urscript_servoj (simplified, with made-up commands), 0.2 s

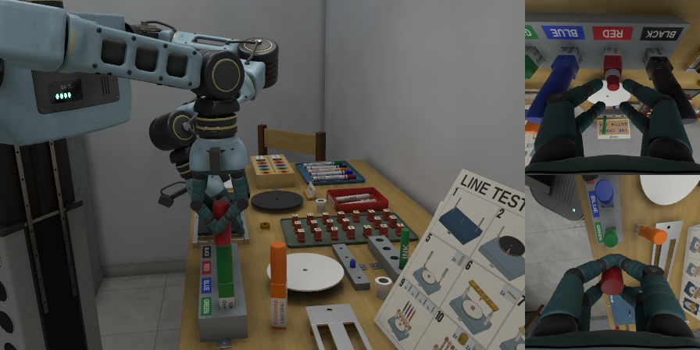R joints 101 25 -108 93 -81 76 -144, 481 -73 214, 0 0 -100, 88 48 0, 0, tips 19 -1 128, 19 7 131, -19 0 127, -19 -6 132. L joints 84 21 -111 117 56 -90 47, 395 78 124, 35 25 -90, -58 82 0, 25, tips 19 21 131, 19 -20 131, -19 -18 130, -19 18 131. Torso joints 774. Base. Camera 865 -627 487, -47 84 -29, 88 48 -2
right: servoj([1.7691, 0.4432, -1.8921, 1.6262, -1.4056, 1.3261, -2.5091])
right: rq_move(255)
right: set_thumb([0.019, -0.001, 0.128])
right: set_index([0.019, 0.007, 0.131])
right: set_middle([-0.019, 0.000, 0.127])
right: set_ring([-0.019, -0.006, 0.132])
left: servoj([1.4731, 0.3703, -1.9413, 2.0371, 0.9810, -1.5748, 0.8232])
left: rq_move(198)
left: set_thumb([0.019, 0.021, 0.131])
left: set_index([0.019, -0.020, 0.131])
left: set_middle([-0.019, -0.018, 0.130])
left: set_ring([-0.019, 0.018, 0.131])
set_torso([0.774])
set_base([0.000, 0.000, 0.0000])

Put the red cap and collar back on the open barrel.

right: servoj([1.7675, 0.4429, -1.8934, 1.6264, -1.4073, 1.3240, -2.5085])
right: set_thumb([0.018, 0.032, 0.099])
right: set_index([0.019, -0.042, 0.074])
right: set_middle([-0.019, -0.041, 0.078])
right: set_ring([-0.019, 0.043, 0.070])
left: servoj([1.5183, 0.3844, -1.9125, 2.0719, 1.0324, -1.5989, 0.8162])
left: rq_move(197)
left: set_index([0.019, -0.021, 0.131])
left: set_middle([-0.019, -0.020, 0.131])
left: set_ring([-0.019, 0.021, 0.131])
set_torso([0.775])
set_base([0.000, 0.000, 0.0001])
